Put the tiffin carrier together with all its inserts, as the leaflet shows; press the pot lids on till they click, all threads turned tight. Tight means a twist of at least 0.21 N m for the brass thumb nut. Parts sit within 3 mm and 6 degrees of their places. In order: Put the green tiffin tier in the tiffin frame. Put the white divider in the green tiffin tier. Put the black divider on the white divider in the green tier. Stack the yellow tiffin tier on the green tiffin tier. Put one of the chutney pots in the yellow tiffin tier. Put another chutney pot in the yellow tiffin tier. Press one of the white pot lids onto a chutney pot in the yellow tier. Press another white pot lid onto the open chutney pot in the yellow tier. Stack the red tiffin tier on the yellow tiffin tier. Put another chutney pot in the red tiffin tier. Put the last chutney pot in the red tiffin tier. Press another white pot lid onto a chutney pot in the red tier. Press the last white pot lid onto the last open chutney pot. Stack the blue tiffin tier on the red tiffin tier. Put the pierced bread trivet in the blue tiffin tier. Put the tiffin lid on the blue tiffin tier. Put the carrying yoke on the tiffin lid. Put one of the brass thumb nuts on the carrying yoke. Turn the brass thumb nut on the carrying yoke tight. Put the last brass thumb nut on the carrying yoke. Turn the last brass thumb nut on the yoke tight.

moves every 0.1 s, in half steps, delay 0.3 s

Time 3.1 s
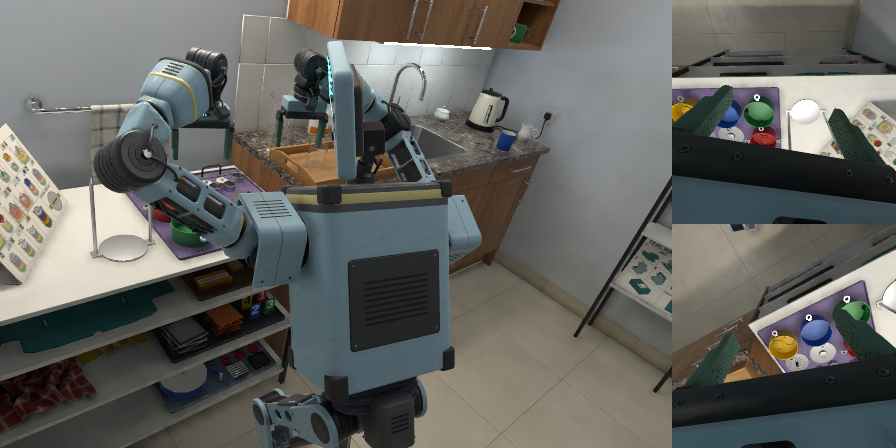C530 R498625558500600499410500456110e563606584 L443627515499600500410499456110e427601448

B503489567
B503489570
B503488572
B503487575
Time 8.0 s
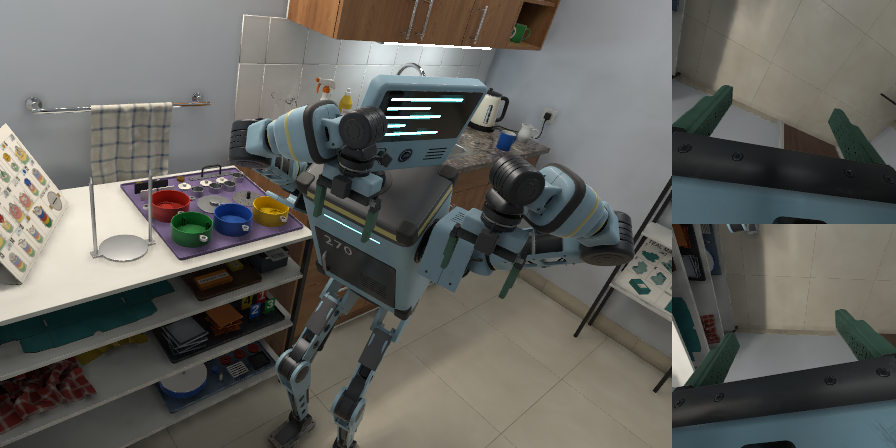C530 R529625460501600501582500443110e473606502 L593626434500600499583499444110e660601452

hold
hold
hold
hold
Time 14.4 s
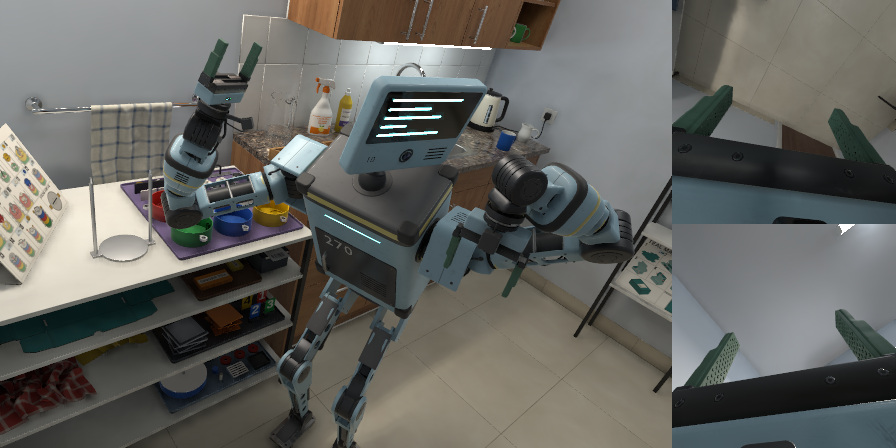C530 R463554511532405501547517587110e428675538 L594627434500600499583499444110e661601455

R508510604461506505500
R508512604462502506500
R511514605463500508500
R513516608463498508500
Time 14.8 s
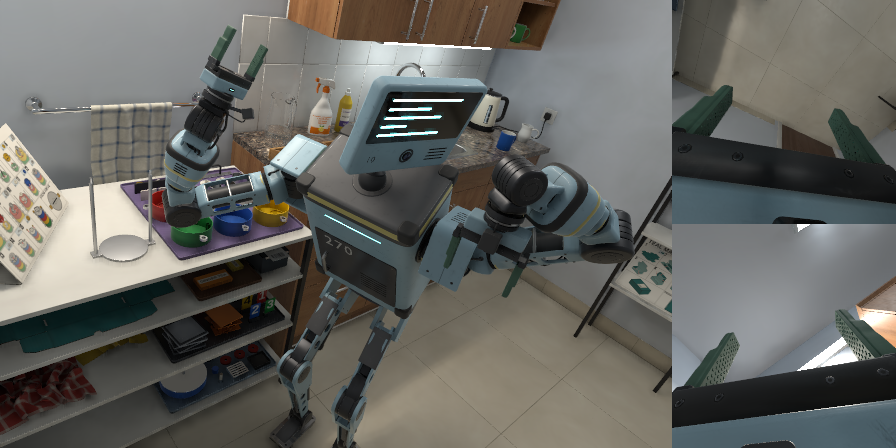C530 R464555533536410524552541575110e427677542 L594627434500600499583499444110e661601455

R512518607463496508500
R511522605462494511500
R509526602462492511500
R506528601465490511500
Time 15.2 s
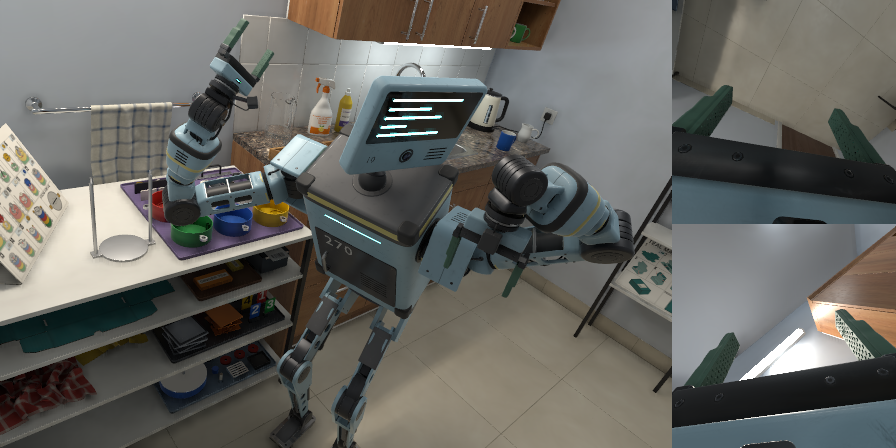C530 R466559556541422548548563561110e426676543 L594627434500600499583499444110e661601455

R504532597466488513500
R504536593467488515500e496474498
R504540589467490515500
R502546585465490516500
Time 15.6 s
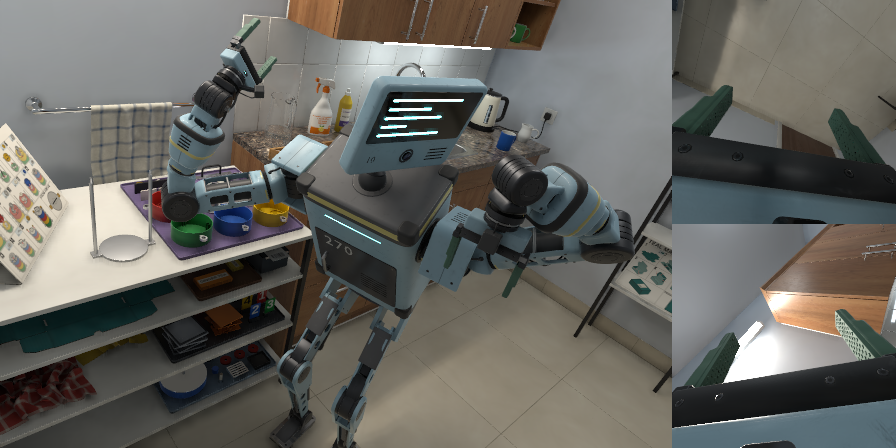C530 R469564579544442569539581544110e426672541 L594627434500600499583499444110e661601455

R499552582465488516500
R498556575466490518500
R498560571466492518500
R495562566468492517500
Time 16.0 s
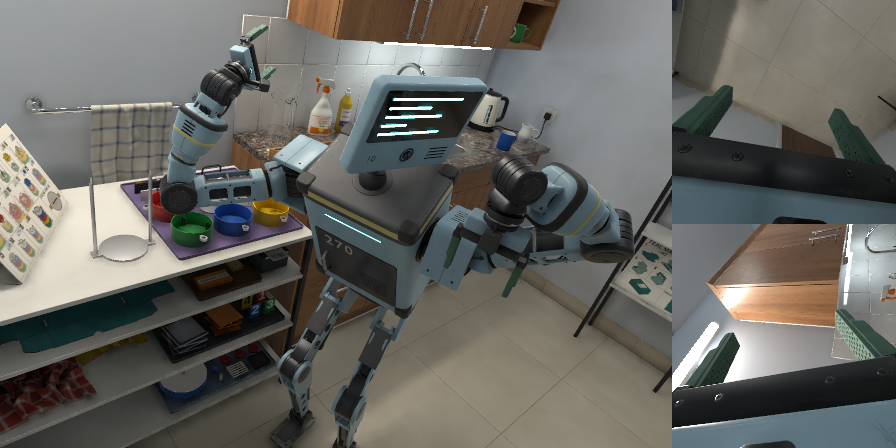C530 R469574598543467584525594524110e425666541 L594627434501600499583499444110e662601455

R493566560468492517500
R492570553466494518500
R491572547465494519500
R489574541466494518500
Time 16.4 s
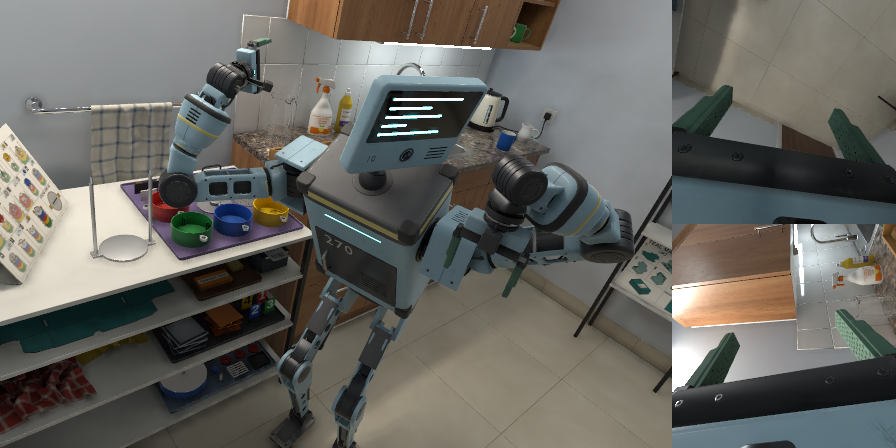C530 R469589615540497592509600499110e425660539 L594627434500600499583499444110e662601455

R489576537466496518500
R488578530466498518500e498480501
R485578523466498518500e499480503
R484578516466498518500
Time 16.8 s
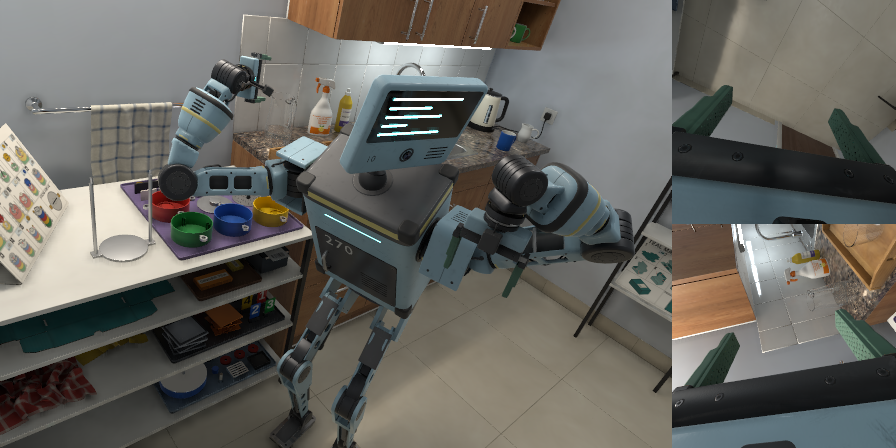C530 R467603623536522591497597477110e425656538 L594627434500600499583499444110e662601455

R484578512465498519500
R484576505466500518500
R483574499465500516500
R482574492465500516500
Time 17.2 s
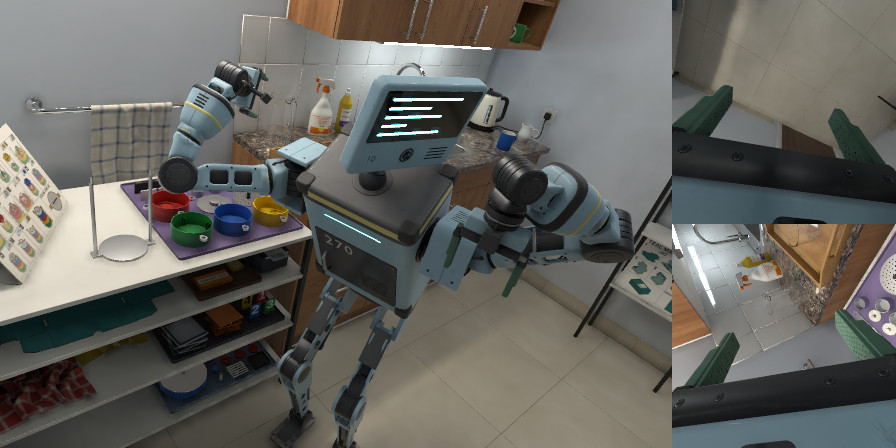C530 R464621628530549582485587453110e424652537 L594627434500600499583499444110e662601455

R481574488465502516500
R480570482464502514500
R479566476464502514500
R478564471465504511500e503484501
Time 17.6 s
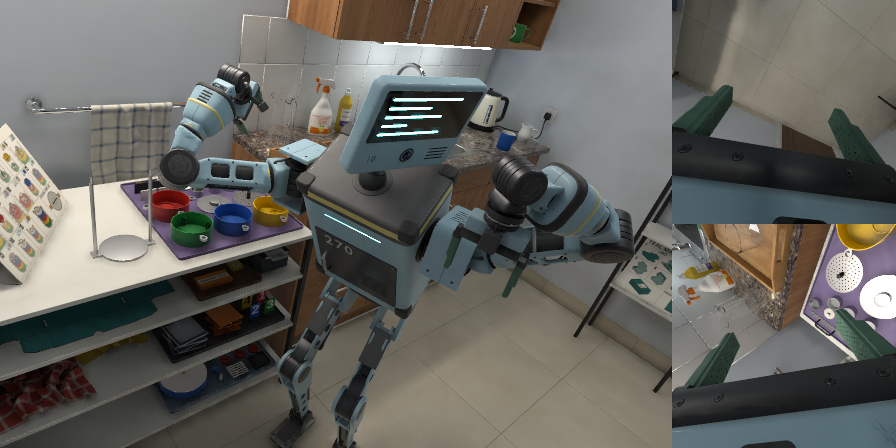C530 R460637627522572566474569433110e425647536 L594627434500600499583499444110e662601455

R481560467465504511500e502486499
R478558462463504512500
R477554458463504512500
R481544460468504509500
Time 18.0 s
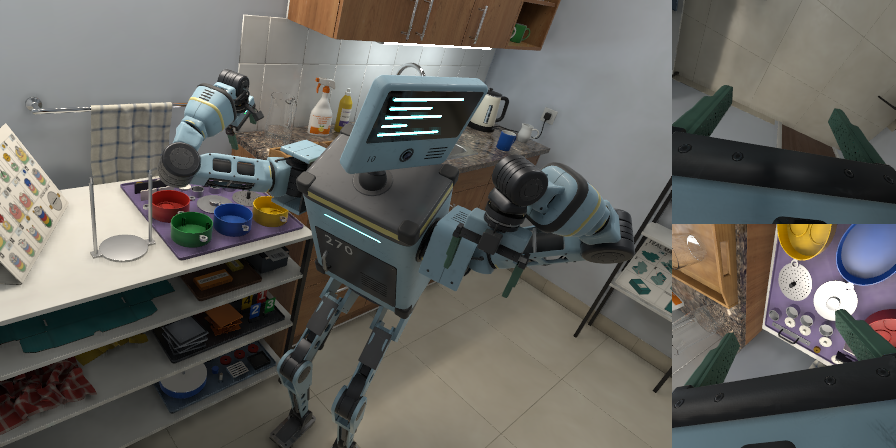C530 R455652622515589544466546418110e426643535 L594627434500600499583499444110e662601455

R486532464474502506500e509472492
R492518479483502503500e507476489
hold
R500500500
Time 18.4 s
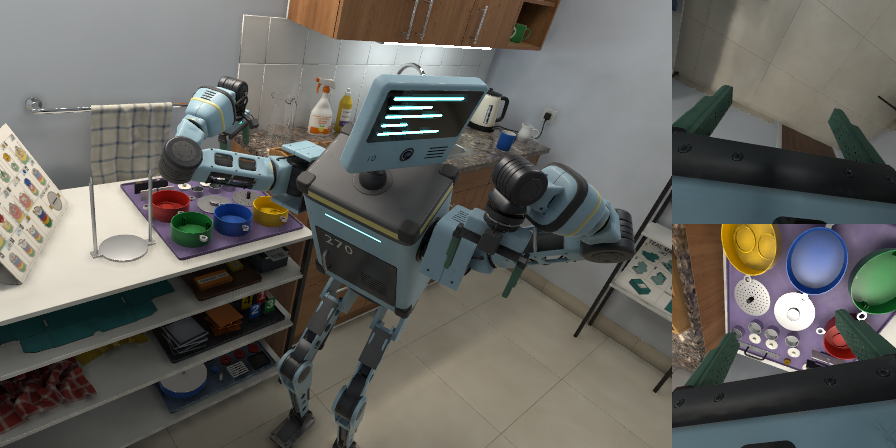C530 R451663612508598518461520410110e427637533 L594627434501600499583499444110e662601455

hold
R499502498500500500487
R491522493498500501500
R482544485497502502476
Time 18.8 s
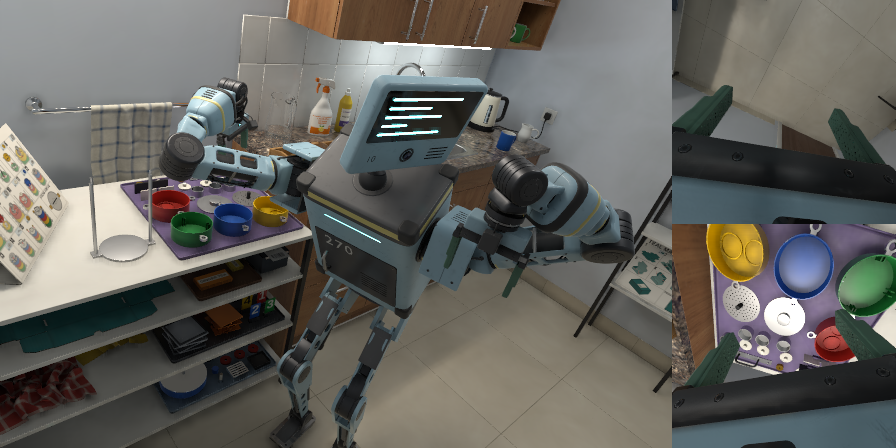C530 R450664611508599515460517410110e428635533 L594627434500600499583499444110e662601455

R472564477495504503500
R465576472491504505474
R462582471491504505500
R462582471492504507472
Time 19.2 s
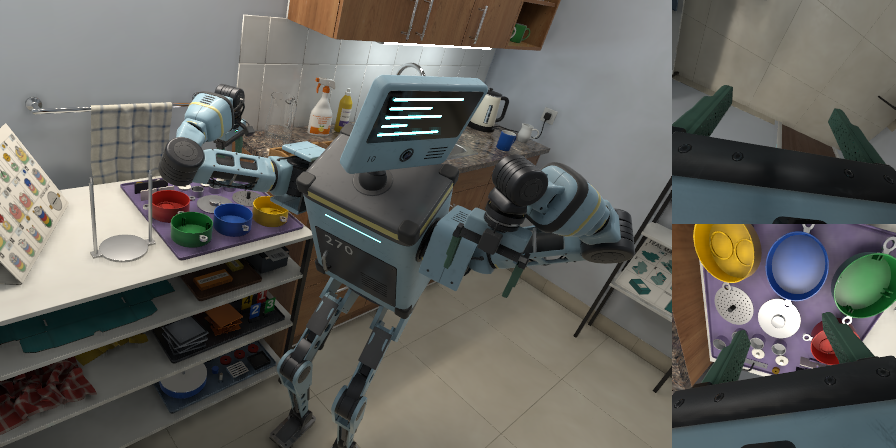C530 R448671609507599513459515410078e428638531 L594627434500600499583499444110e662601455

R466582467492504507500
R470580464491504505476
R475576466491504505500
R482570469491502505493
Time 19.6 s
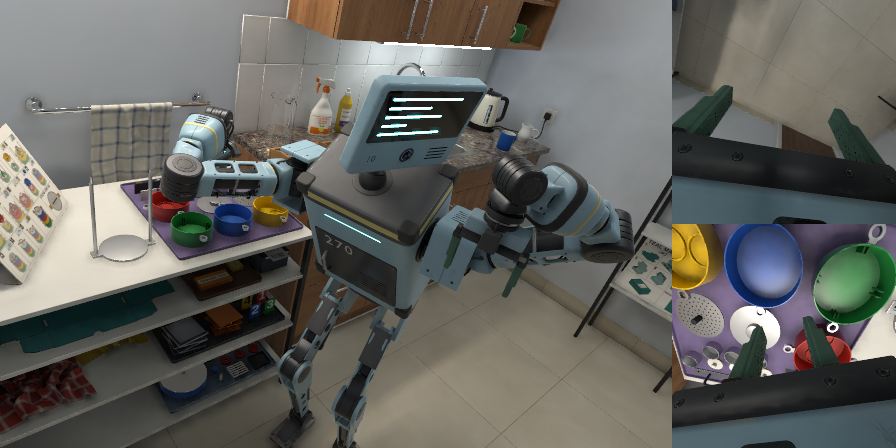C530 R439689603503600507456508411036e431646524 L594627434500600499583499444110e662601455

R490556478495502503500
R493540488
R497520495
hold
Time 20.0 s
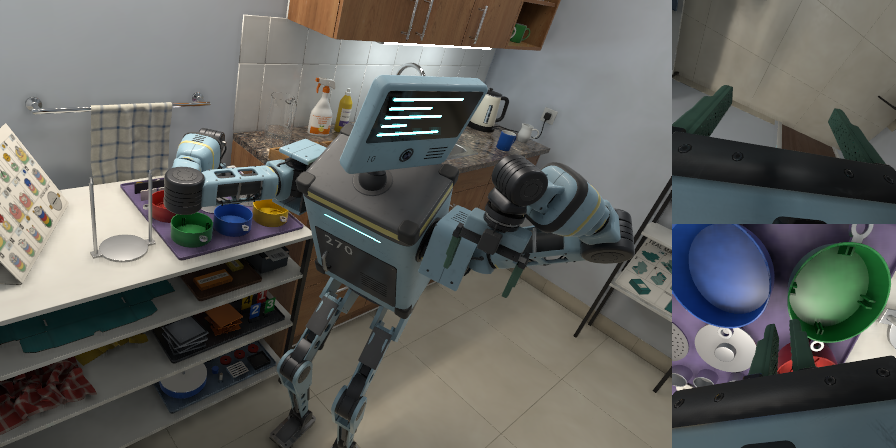C530 R434706596500600501453501412014e434652518 L594627434500600499583499444110e662601455

hold
R500520500498500501500
R500540500
R502544499
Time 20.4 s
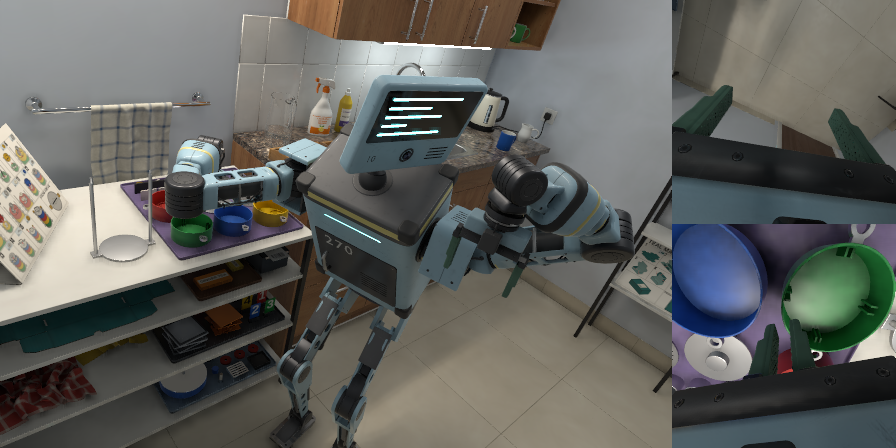C530 R434709595500600501453501412014e435654518 L594627434500600499583499444110e662601455

R502538499
R502532499
R500524500
R500514500
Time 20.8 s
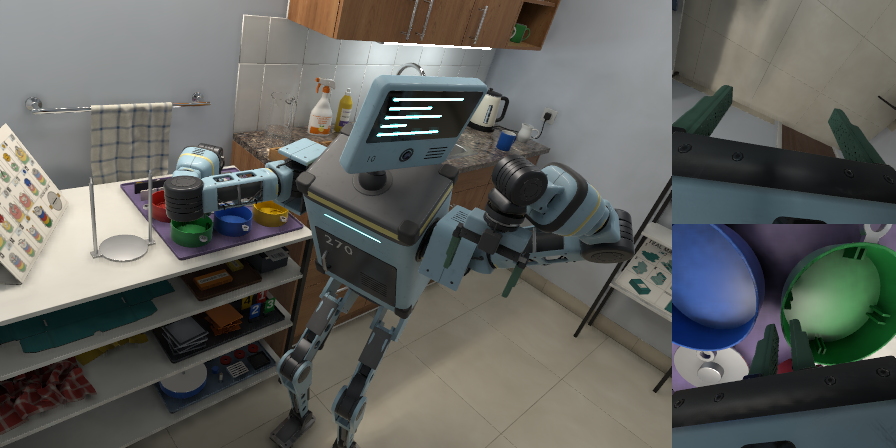C530 R434717595500600500453500412014e435657518 L594627434500600499583499444110e662601455

hold
hold
R500498500501502502486
hold
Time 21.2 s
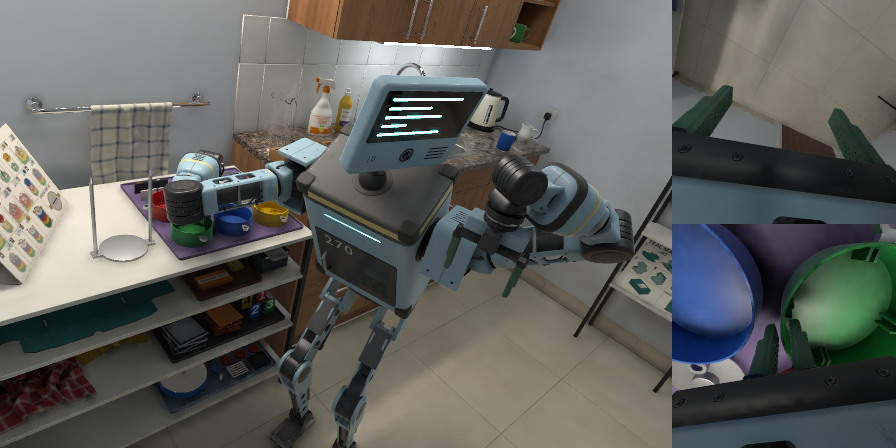C530 R434721595500600500453500412014e435659518 L594627434500600499583499444110e662601455

R500500500500500500500
hold
hold
hold
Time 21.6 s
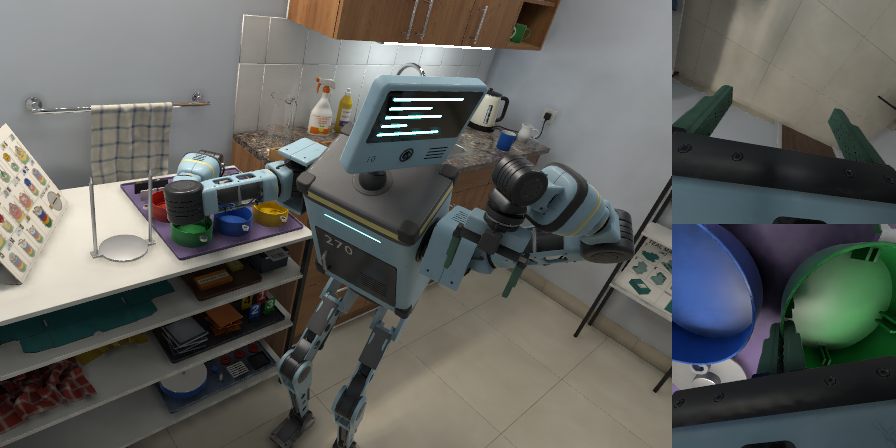C530 R434721595499600500452500412003e435659518 L594627434500600499583499444110e662601455

R500472500
R500440500
R500414500
R500400500
R500394500
R500394500
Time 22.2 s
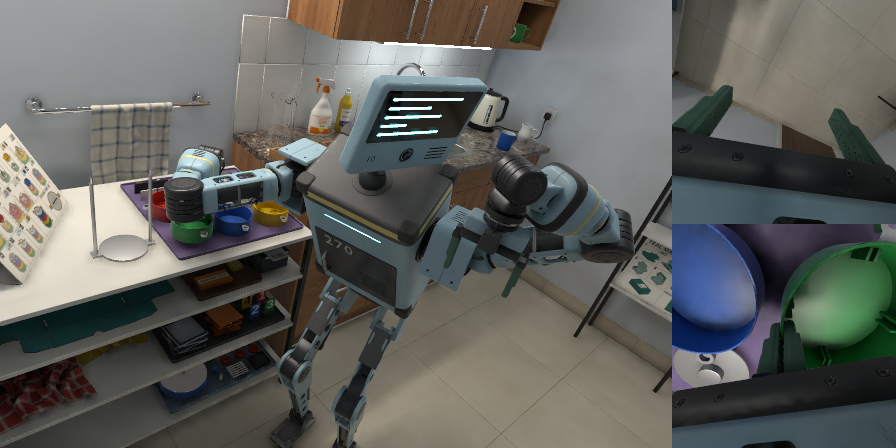C530 R434715595500600501452500412003e435656518 L594627434501600499583499444110e662601455

R500394500e503432505
R500396500e509420504 Le500502500
R496394498500502500500e515422505
R494398494500506500500e525418499
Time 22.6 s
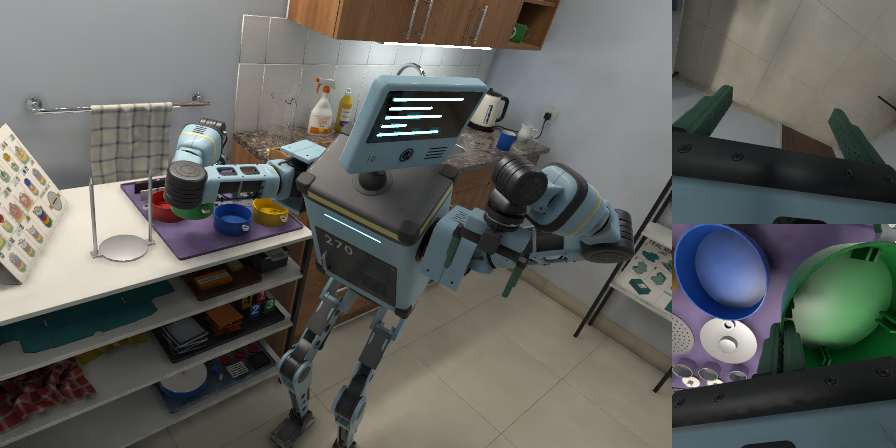C530 R434692595499600500452500412003e435645518 L594627434501600499583499444110e662601455

R488408484500518500500e537418492
R479420473500528500500e540436486
R475440466500534500500e536458483
R475456466498536501500e536462483
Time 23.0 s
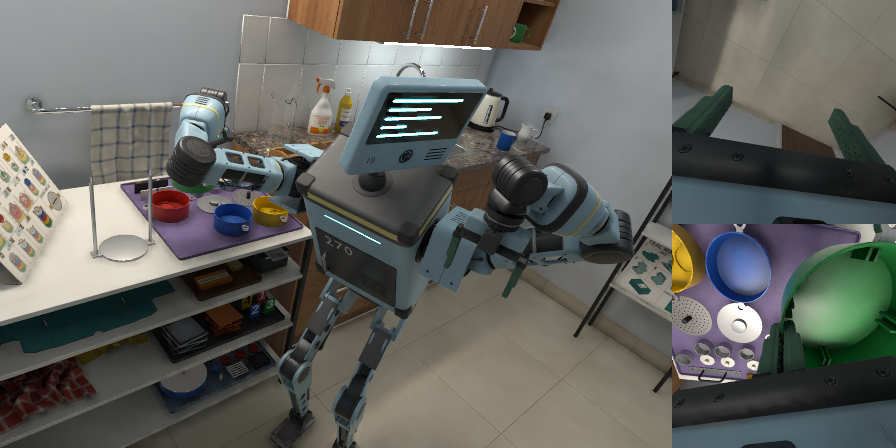C530 R434669594499600500451500413003e438628518 L594627434501600499583499444110e661601455

R475468466498536501500e535468484
R474474464498536501500e529480485
R472476461498536501500e526486485
R472482461500536500500e523490484
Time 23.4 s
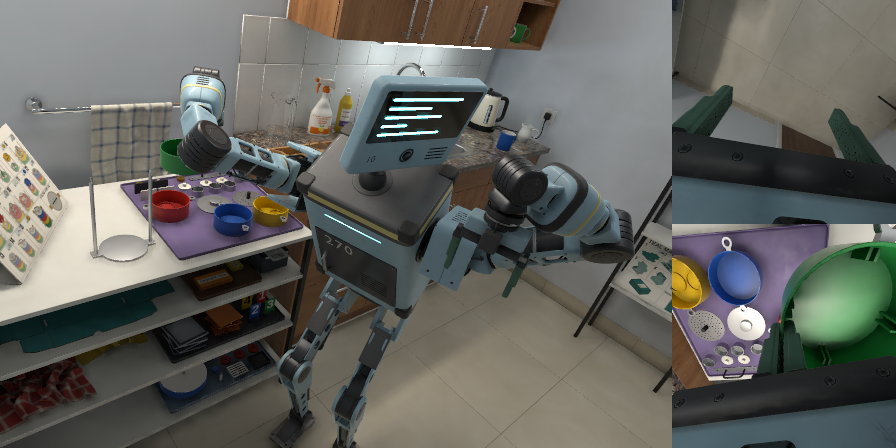C530 R429655588500600501431500428003e446617514 L594627434501600499583499444110e661601455

R471486459500536500500e521492485
R471490459498536501500e521492488
R470494457498538501500e521494488
R468498458498536501500e519494489
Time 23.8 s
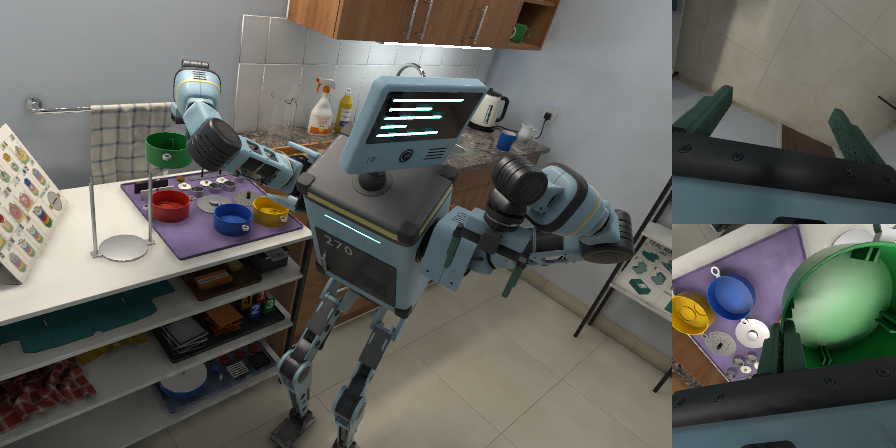C530 R422650579500600501414500449003e452614511 L594627434500600499583499444110e661601455

R467498457499536503500e516498488
R467498457499536503500e509508488
R469500456500536500500e507508489
R469500456500536500500e509502492
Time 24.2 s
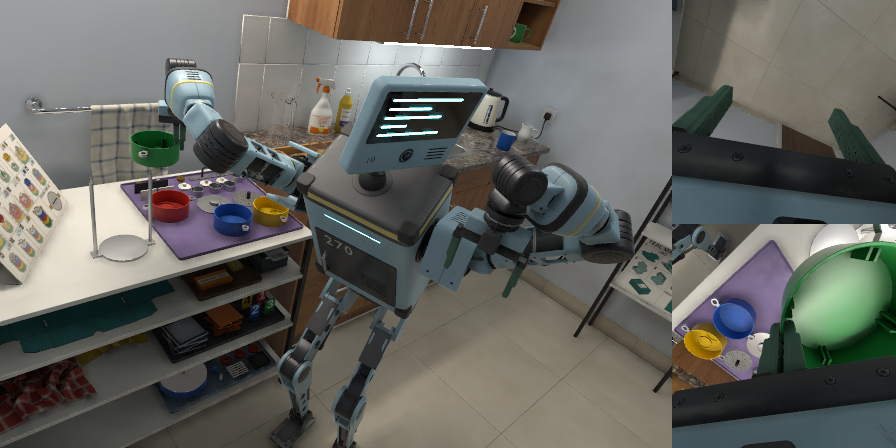C530 R415649569500600500402500478003e457613507 L594627434500600499583499444110e662601455

R469500456498536501500e513494495
R469500456499538503500e511494496
R469498456499538503500e504502495
R469500456498536501500e503500498
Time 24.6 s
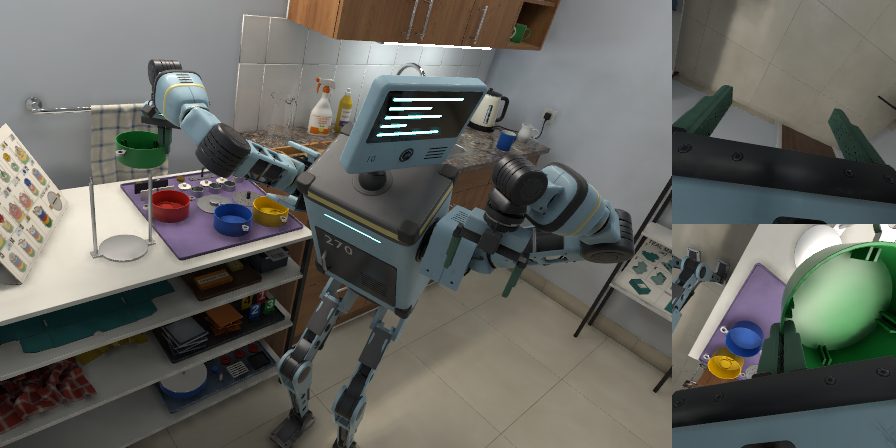C530 R408649560501600501400501506003e459614505 L594627434501600499583499444110e661601455

R467510457500536500500e503500498
R469520460501534502500e499512494
R479548473499524503500e497534483
R490572487498512501500e496540481
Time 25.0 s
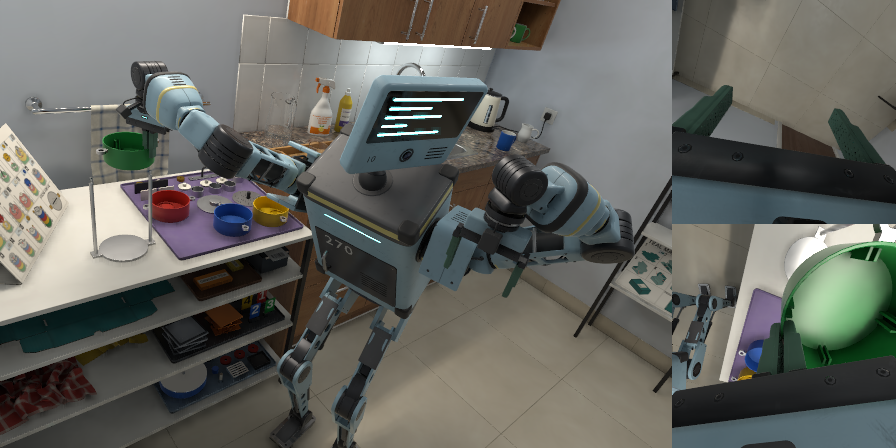C530 R402649551500600500405500530003e459614505 L594627434501600499583499444110e662601455

R498568497e498532485
R500548500
R502524499
hold
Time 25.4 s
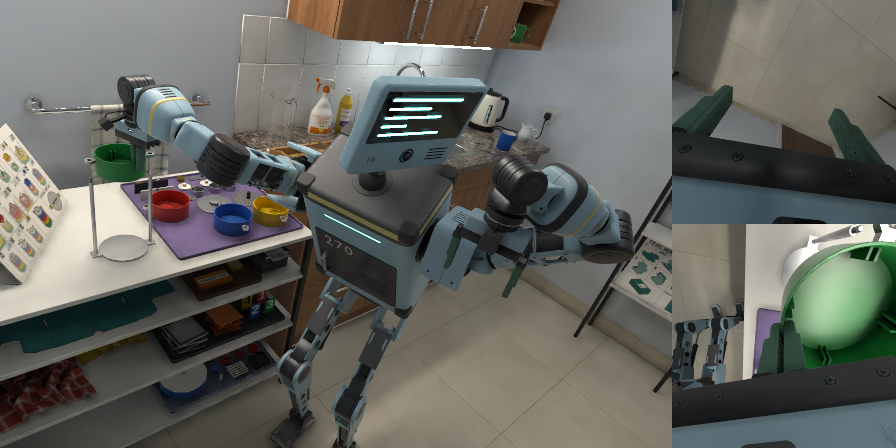C530 R397661545500600500412501548003e458621501 L594627434500600499583499444110e662601455

R500498500
hold
hold
R501508502503502501500
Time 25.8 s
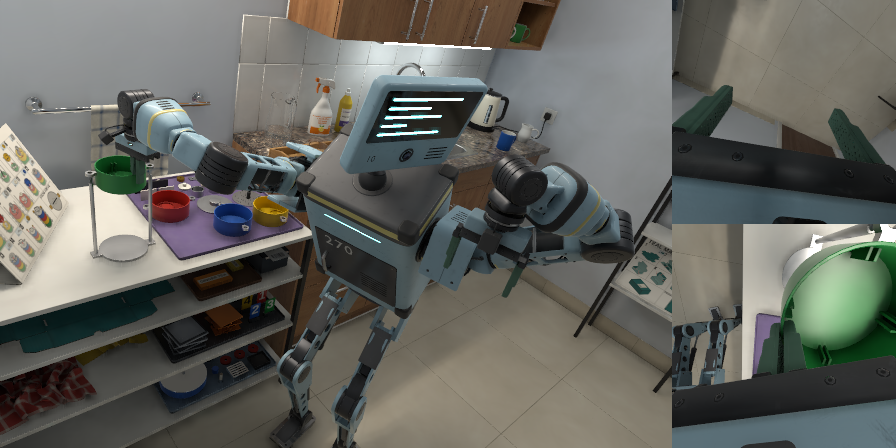C530 R397666545500600500412500547003e458623501 L594627434500600499583499444110e662601455

R501516502
R500522500
R500522500
R500522500
R500520500
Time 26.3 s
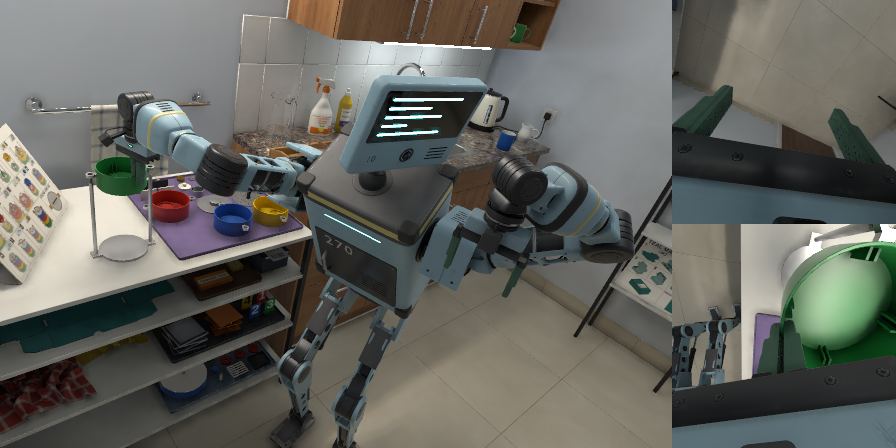C530 R397668545500600501412500548003e458624500 L594627434500600499583499444110e662601455

R500512500
hold
hold
R500528500
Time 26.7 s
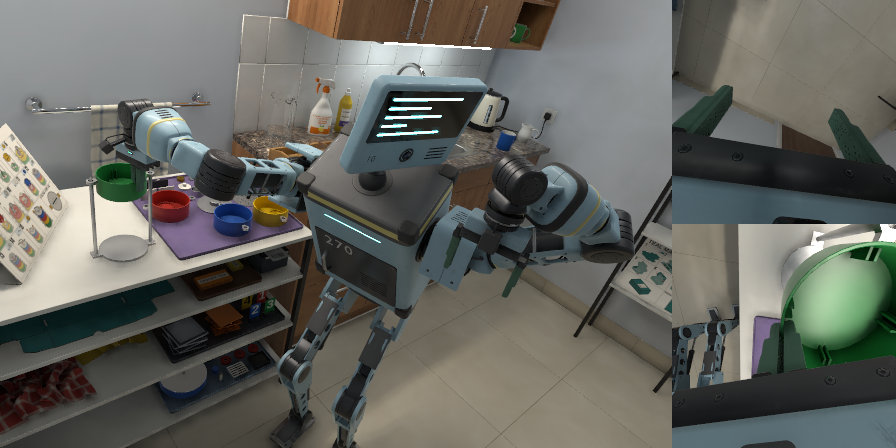C530 R397673545500600501412500548003e458627499 L594627434500600499583499444110e662601455

R500558500e499528491
R500586500e497540490
R500596500e496546489
R501606502e495556491
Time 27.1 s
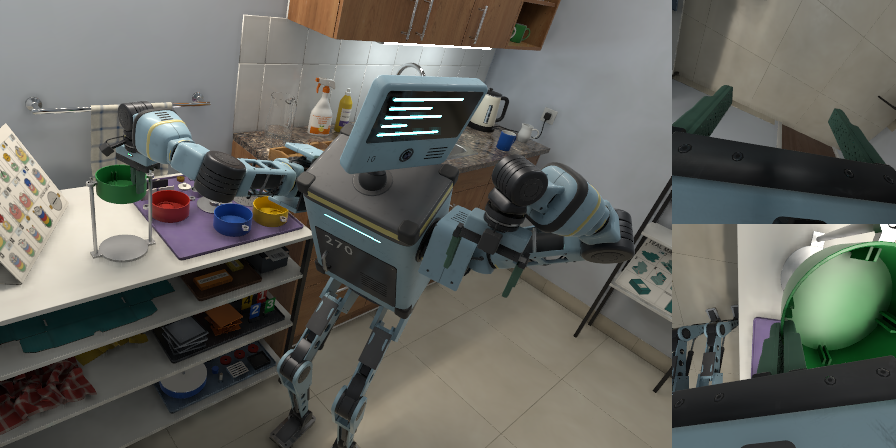C530 R397675545500600501412500548003e458628499 L594627434500600499583499444110e662601455

R501602502e494556494
R500592500e497552495
R502584499e498548497
R502564499e499534498
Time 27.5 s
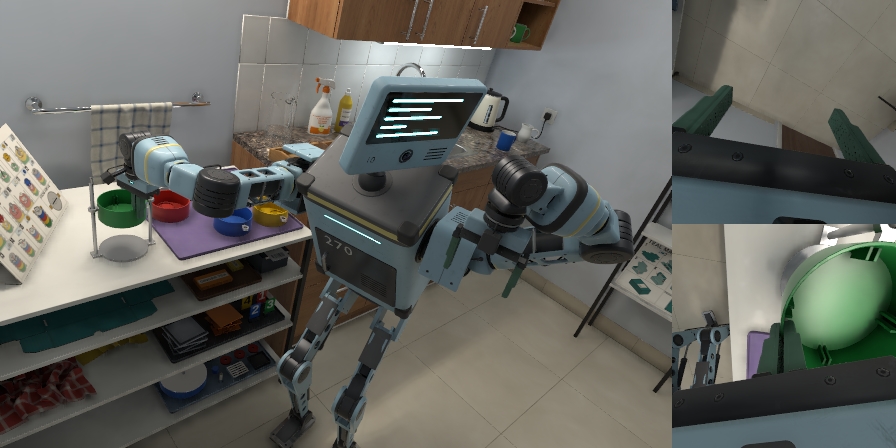C530 R397699545501600501412500548003e456642497 L594627434500600499583499444110e661601455

R500544500
R500522500
hold
R500498500
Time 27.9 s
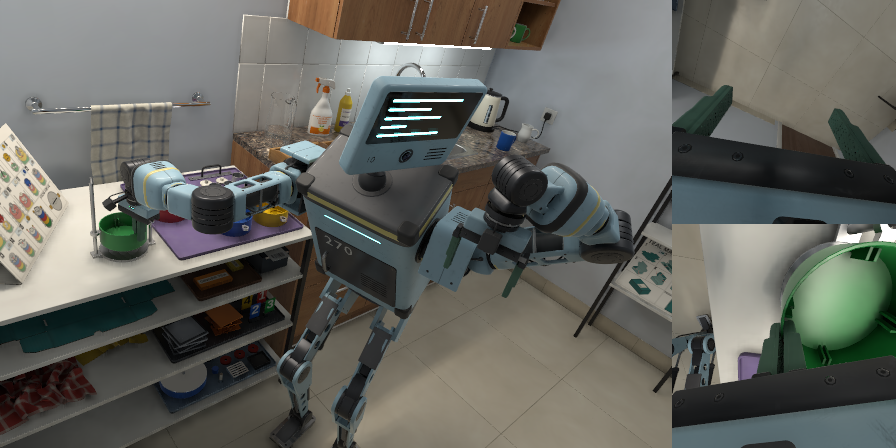C530 R397716545500600501412500548003e456650496 L594627434500600499583499444110e661601455

hold
R500500500
R500508500
R499516503
hold
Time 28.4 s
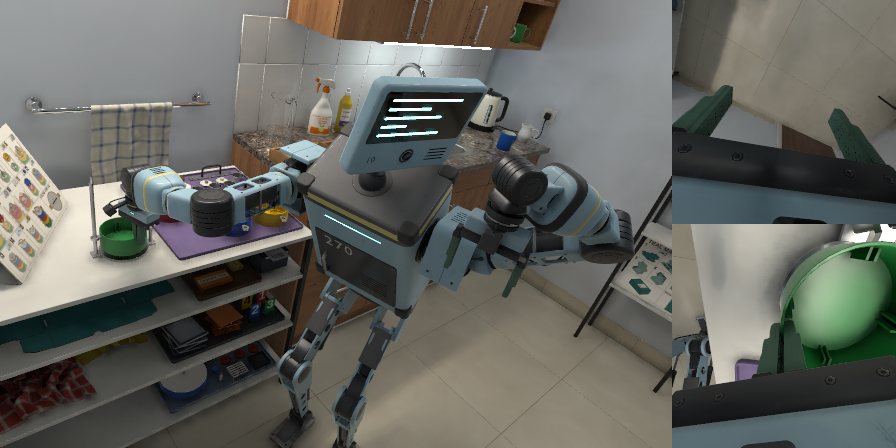C530 R397718545500600501412500548003e456650496 L594627434500600499583499444110e661601455

R500502500
hold
hold
R500500500500500500512
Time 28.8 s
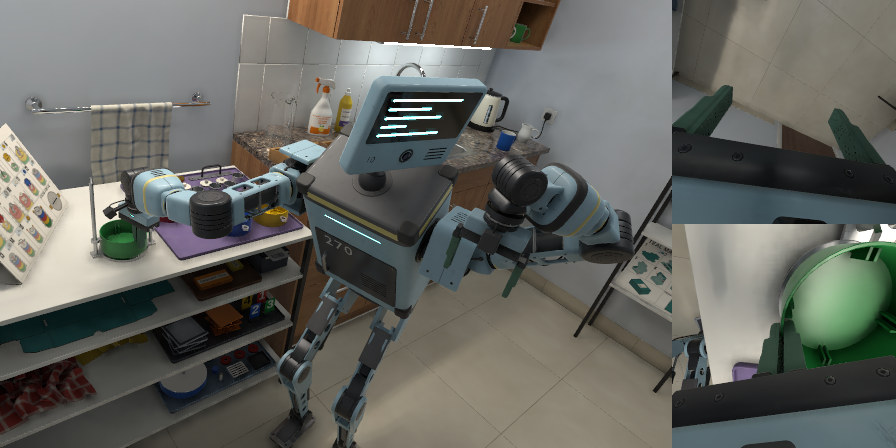C530 R397720546500600501412500548003e455652497 L594627434501600499583499444110e661601455

hold
hold
hold
hold
hold
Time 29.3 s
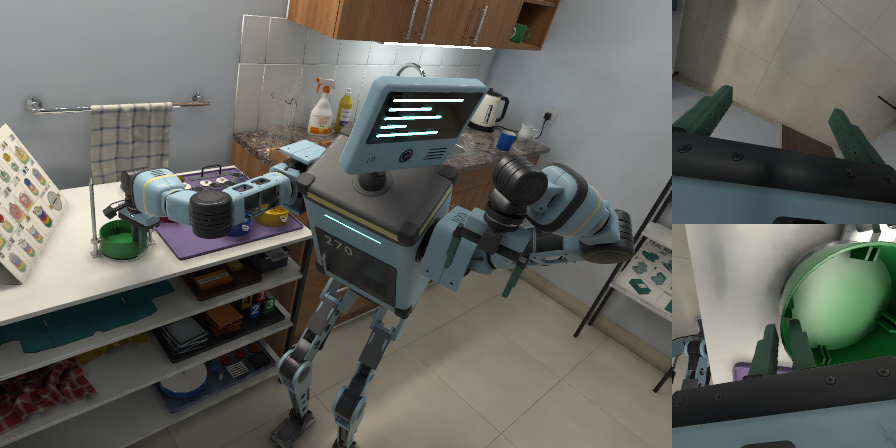C530 R397720546500600501412500548015e455652497 L594627434500600499583499444110e661601455

R500472500
R500440500
R500412500
R500400500e507444500
R500392500e506438503
R500394500e506442506
